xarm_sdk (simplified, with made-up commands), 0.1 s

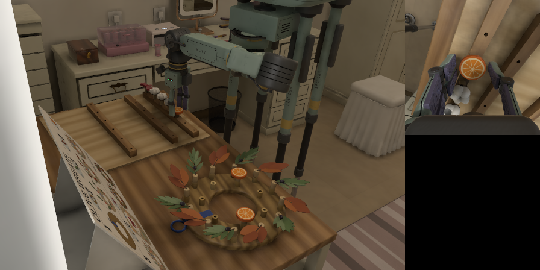R 474 -104 65, 0 0 -100, 98 20 1, 53. Base. Camera 1293 723 672, -65 -55 -52, -67 74 5
arm.set_servo_cartesian([474.3, -103.6, 65.3, 179.7, -0.2, 101.5])
arm.set_gripper_position(379)
base.move(0.0, 0.0, 0.0)

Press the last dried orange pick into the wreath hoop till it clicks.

arm.set_servo_cartesian([474.1, -103.7, 61.2, 179.6, -0.1, 101.4])
base.move(-0.2, -0.1, 0.0)
